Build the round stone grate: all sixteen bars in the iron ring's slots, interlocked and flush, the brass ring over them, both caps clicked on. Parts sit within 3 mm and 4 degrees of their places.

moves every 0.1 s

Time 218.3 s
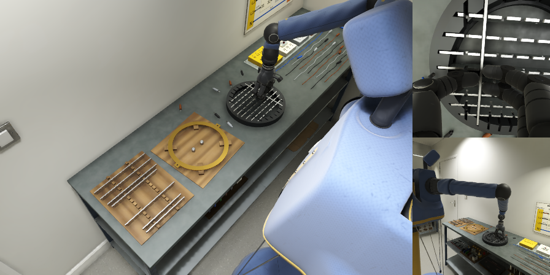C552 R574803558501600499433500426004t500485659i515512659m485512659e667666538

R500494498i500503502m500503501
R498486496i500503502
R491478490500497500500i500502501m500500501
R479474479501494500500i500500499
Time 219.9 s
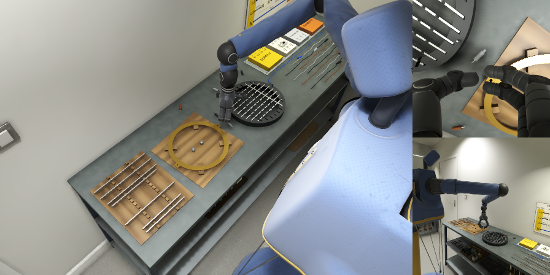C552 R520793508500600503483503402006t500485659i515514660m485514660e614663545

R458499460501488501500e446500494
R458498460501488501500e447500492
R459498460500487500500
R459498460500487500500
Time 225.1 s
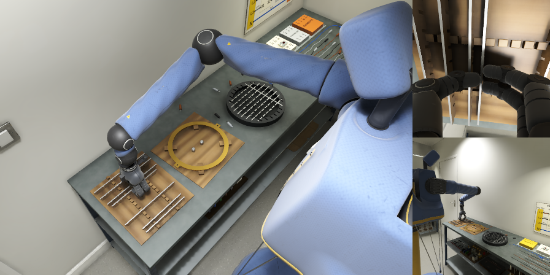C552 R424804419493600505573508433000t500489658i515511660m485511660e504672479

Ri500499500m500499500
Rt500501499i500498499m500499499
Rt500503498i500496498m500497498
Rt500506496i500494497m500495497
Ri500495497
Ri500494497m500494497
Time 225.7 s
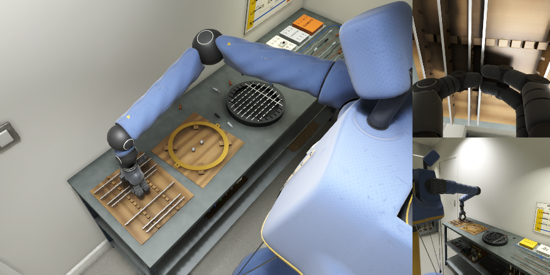C552 R424804419494600505573508433000t500489658i515509660m485509660e504672479

hold
R500499499
R500497499
R500492499
R501485499
R501480499
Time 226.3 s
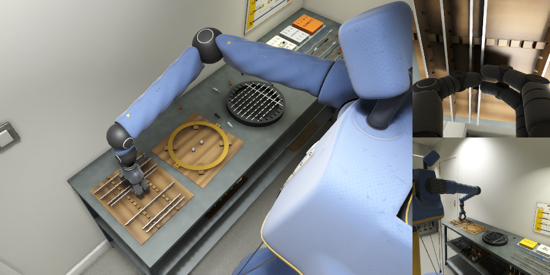C552 R424802419494600505573508432000t500489659i515509660m485509660e504671480

R501478499
R505478503500501499500
R512478510500504499500
R523480519500508499500
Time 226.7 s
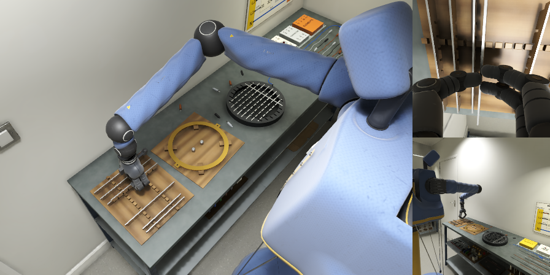C552 R426793421494600505572508431000t500489659i515509660m485509660e506666484

R534485529500512500500e525492535
R540491535499514500500
R543495537499515499500
R543497537499515499500
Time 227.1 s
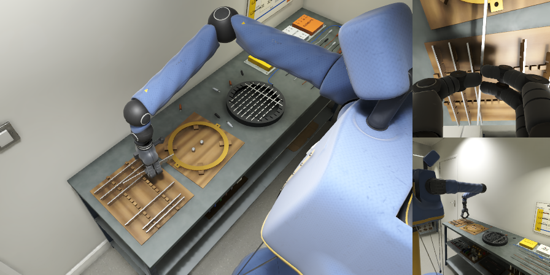C552 R442789435495600505557507418000t500489659i515509660m485509660e519663500

R543499537499515499500e536501537
R543499536499515499500
R542498536500515499500
R543500536500514498500
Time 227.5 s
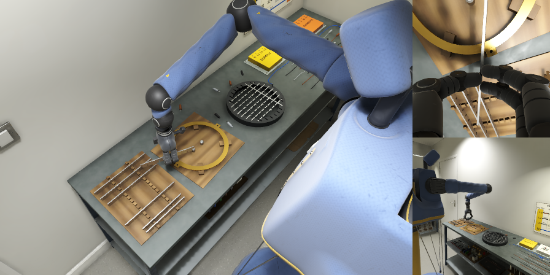C552 R460789451496600505538506408000t500489659i515509660m485509660e536663515

R542499536499514498500
R542499537499515499500
R542498537499515499500e547499528
R542498536499515499500e548496526
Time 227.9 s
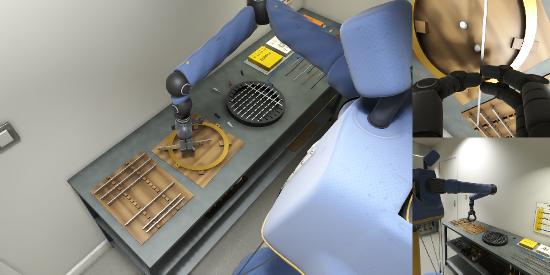C552 R477789467498600504518505402000t500489659i515509660m485509660e555664528

R542498536500515499500
R542498536500515499500
R542497536499515499500
R542499536499515499500e556500519
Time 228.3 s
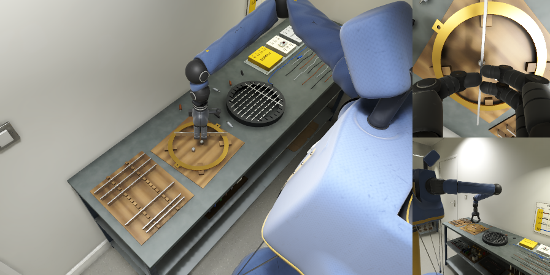C552 R493789481499600504499504400000t500489659i515509660m485509660e577664538

R542499537499515499500e556500516
R542498537500515500500t500507495e556498514
R542498536500515500500
R542498535500514499500
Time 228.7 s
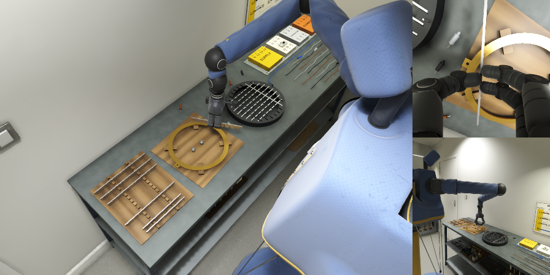C552 R513789499500600502475502403000t500489659i515509660m485509660e601663544

R542498536499514499500
R542499537499515499500e556499504
R542499537500515499500e554498502
R542498536500515499500e553501499
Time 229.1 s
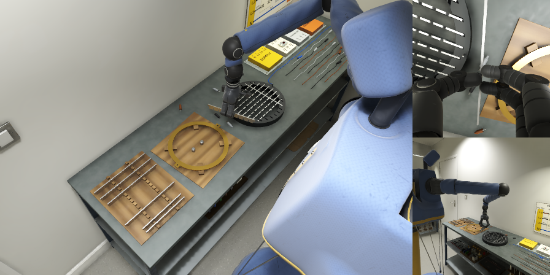C552 R530789515501600501455501411000t500489659i515509660m485509660e624663546

R542499536499515499500e553503497
R540502535499514500500e549502496
R538507533500513500500e543503495
R530511526500511499500
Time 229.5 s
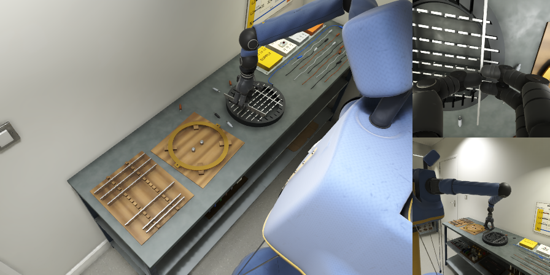C552 R547791530502600499438500422000t500489659i515509660m485509660e645663544

R518513515500506499500
R506512505501502500500
R501506500501501500500
hold
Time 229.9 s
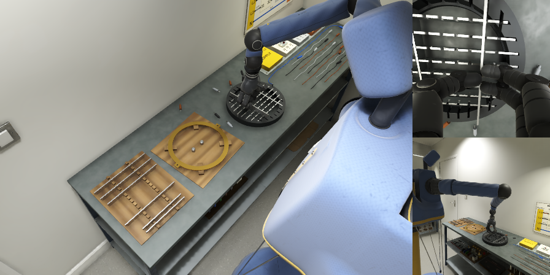C552 R552796534502600499433500426000t500489659i515509660m485509660e649666543

hold
hold
hold
hold
R500497498
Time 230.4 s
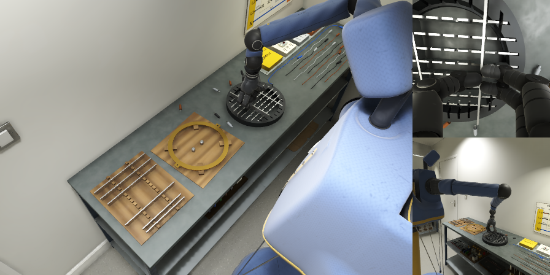C552 R552796534502600499433501426000t500489659i515509660m485509660e649666543

hold
hold
hold
R499499499
R499500499
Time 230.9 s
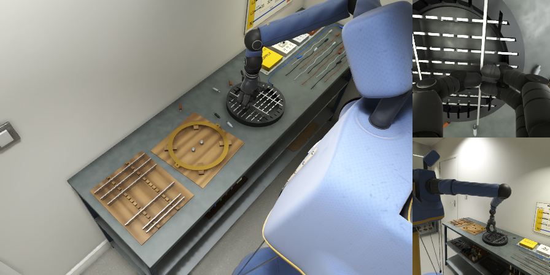C552 R552796534502600499433501426000t500489659i515509660m485509660e649666543

R500501498
R500502498
R500502499m500495498
R499501500
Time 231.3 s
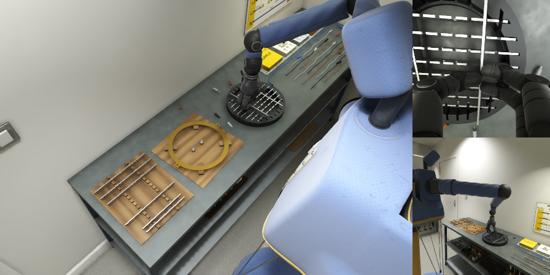C552 R552798534502600499433501426000t500489659i515509660m485509660e648666543

R499501499501500501500
R500502498502501502500
hold
hold
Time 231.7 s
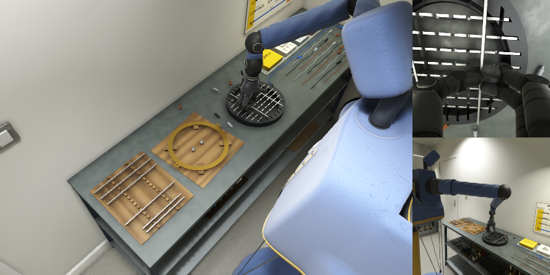C552 R552799534501600500432501426000t500489659i515509660m485509660e649667543

hold
R500495498
R500492498
R500490499
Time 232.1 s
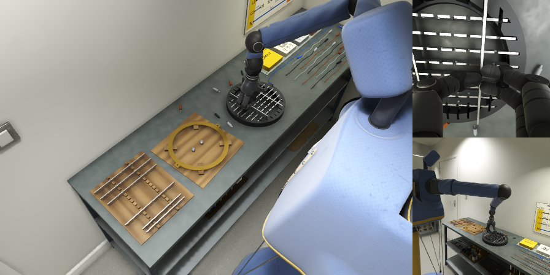C552 R552797534500600500432501426000t500489659i515509660m485509660e649667543

R500491499
R500493499
hold
hold
hold
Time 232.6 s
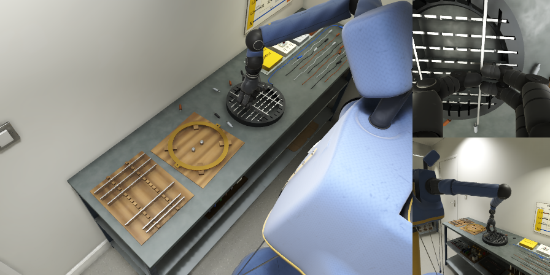C552 R552796534500600500432501427000t500489659i515509660m485509660e650666543

hold
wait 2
R500500498499499499500
R500501497
R500501498
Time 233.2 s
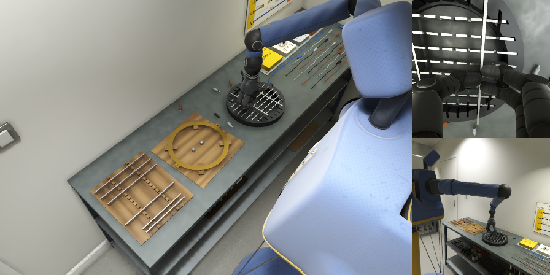C552 R552797534501600499433500426000t500489659i515509660m485509660e649666543

hold
R501500499t500508494i500495498
R501502498
R500502499
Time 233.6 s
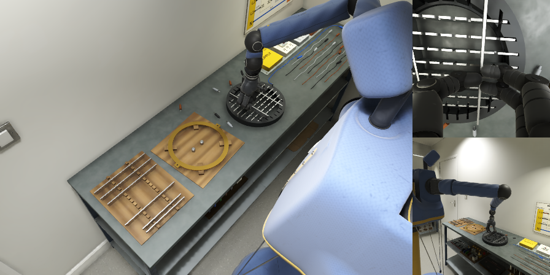C552 R552798534501600499433500426000t500489658i515509660m485509660e649667543

R499501499
R499501499501500501500
R500502498502500502500
hold
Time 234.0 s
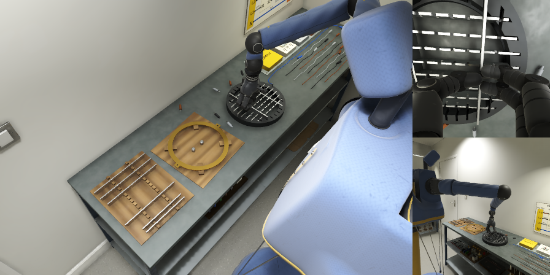C552 R552799534500600501433501426000t500489658i515509661m485509660e649667543

hold
hold
hold
R500502499
R500506499e496502500
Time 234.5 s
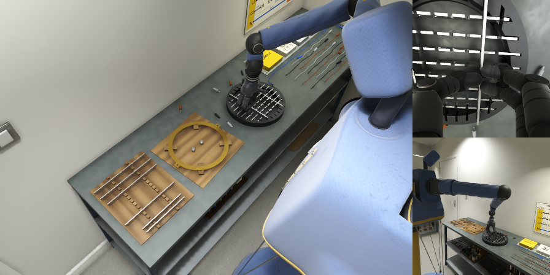C552 R552800534500600501433501426000t500489658i515509661m485509660e649668543

R500508499e496502501
R500507499500500500500
R501505499
R500500499
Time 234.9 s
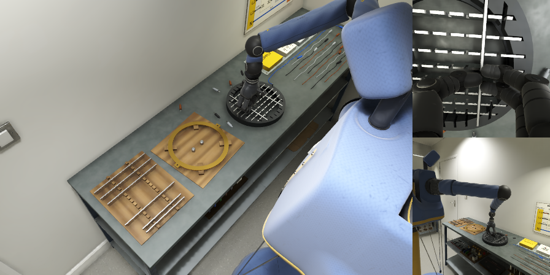C552 R552803534500600501433500426000t500489658i515509661m485509660e648668543

hold
hold
Rt500506496i500497498m500496498
Rt500502498i500499499m500499499
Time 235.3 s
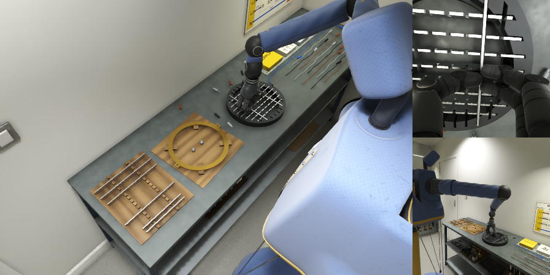C552 R552803534500600501433500426000t500489658i515509660m485509660e648668543

Rt500499500i500501500m500501500
Rt500498500i500502500m500502500
R500500499t500496500i500504500m500504500
Rt500497500
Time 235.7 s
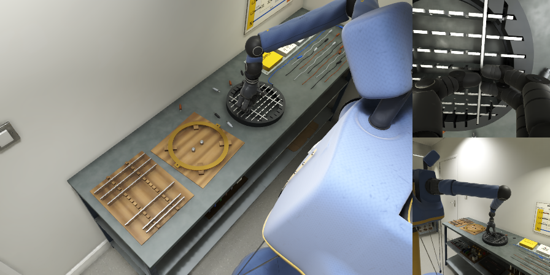C552 R552803534500600501433500426001t500487658i515510659m485510659e648669543

Ri500504501m500504501
Ri500504502m500504502
R500498498i500504502
R499490497m500504502
R496481494500499500500i500503502
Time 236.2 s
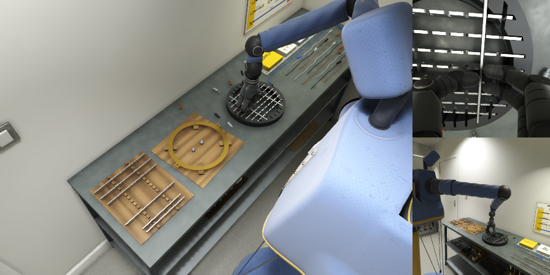C552 R552802534500600501433500426006t500486658i515514661m485514661e648668543

R484475484500494500500i500501500m500501500
R471475474500490499500i500499499m500499499
R461482466500487499500e456493506
R457490463500485499500e449496505
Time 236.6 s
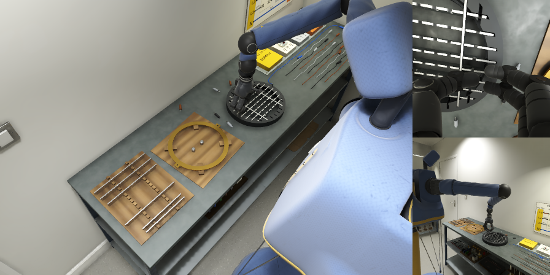C552 R541794525500600501442501418006t500486658i515514660m485514660e638665545

R456495462500485500500m500499500e446499503
R456498461500485500500e446503501
R457499462500484500500e446502499
R456497462500484500500e446500497
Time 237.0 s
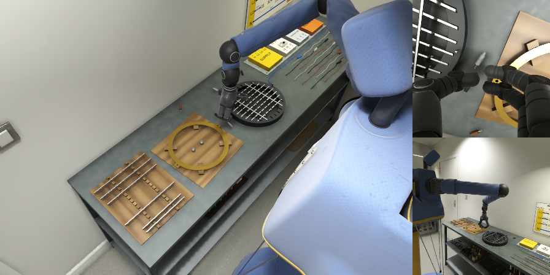C552 R523793510500600501462501407006t500486658i515514660m485514660e614665545

R456499461500485500500e445504494
R456498461500485501500e447503492
R456499462499485501500e446502489
R457500462499485500500
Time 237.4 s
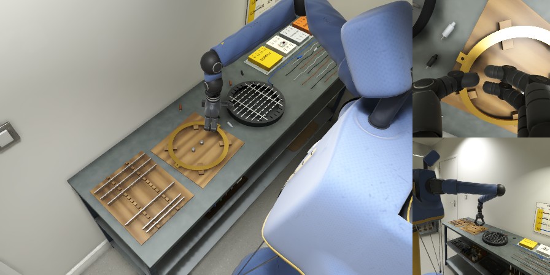C552 R504793494500600501484501401006t500486658i515514660m485514660e590665542

R455496462500485500500
R457500461500485500500
R456499461500485501500e448500480
R457498462500484501500e448499479
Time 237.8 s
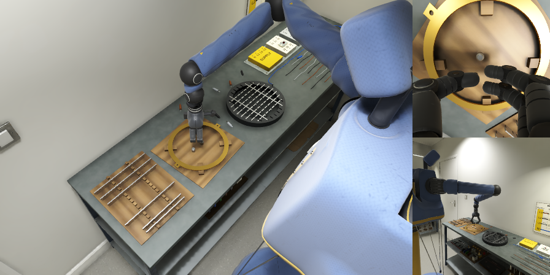C552 R486793478500600500505500400006t500486658i515514660m485514660e567666534

R456498462500484501500e451500476
R456499461500485500500
R455498462500485500500
R456499462500485501500
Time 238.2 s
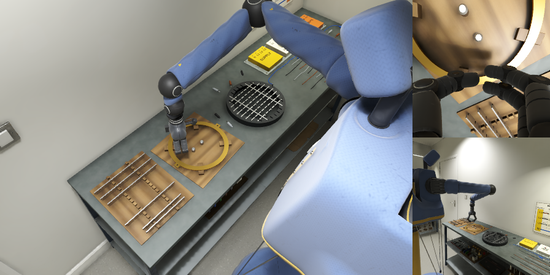C552 R467793462501600500528500404006t500486658i515514660m485514660e545666522

R456498462500485501500
R457499461500485501500e455499465
R456499461500484501500
R456499462500484501500
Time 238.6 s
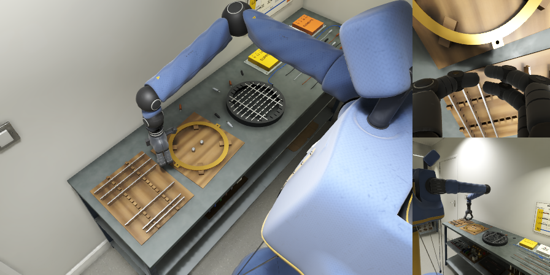C552 R448793447500600500548500413006t500486658i515514660m485514660e527665508

R456499462500485501500
R457500462501485501500
R458503463501486501500e463501455
R461506465500487501500
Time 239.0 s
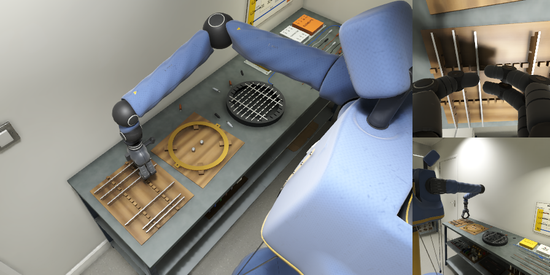C552 R430794431500600500566500425006t500486658i515514660m485514660e511666490

R471509474500490501500
R482511484500493501500
R492507493
hold
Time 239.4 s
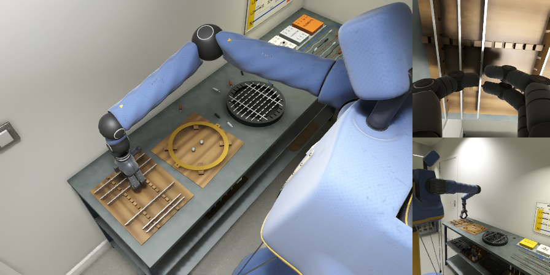C552 R421798423500600500574500433006t500486658i515514660m485514660e504668480

R501498500
hold
hold
hold
hold
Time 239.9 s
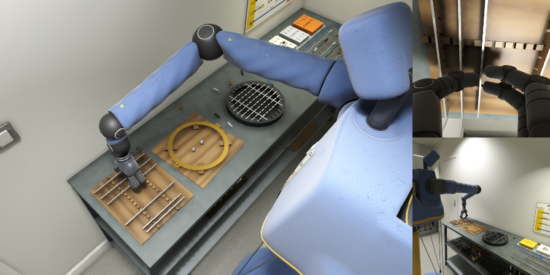C552 R421798423500600500574500433006t500486658i515514660m485514660e504668480

R501500500
hold
hold
hold
R501504499
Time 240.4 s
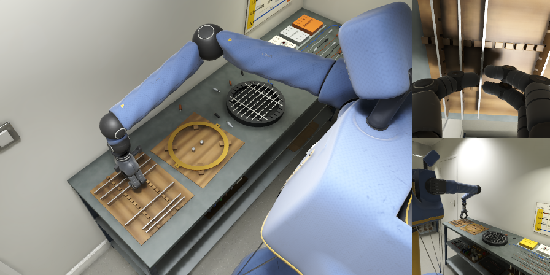C552 R421798424500600500574500433006t500486658i515514660m485514660e504668480

R501509499
R501512499
R501510499
R501508499
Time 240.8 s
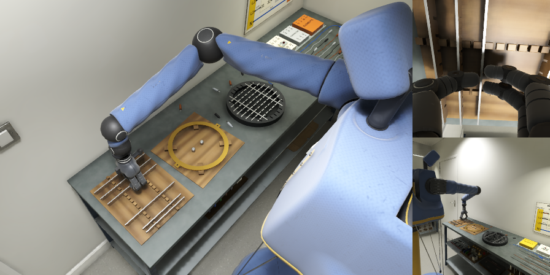C552 R422802424500600500574500433006t500486658i515514660m485514660e504671480

R500506499
hold
hold
hold
